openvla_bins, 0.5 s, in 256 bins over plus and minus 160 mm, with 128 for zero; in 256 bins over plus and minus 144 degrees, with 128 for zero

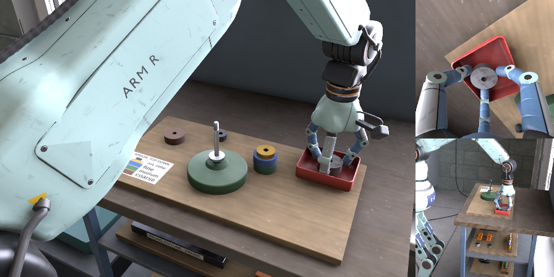R 250 45 745, 4 83 56, -100 5 -1, 49, tips 0 -34 146, 27 16 146, -27 16 146. Base. Camera 494, -3 -83 -55

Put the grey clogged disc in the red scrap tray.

127 113 118 128 128 128 106 128 125 128 132 130 128 124 131 128 128 128 128
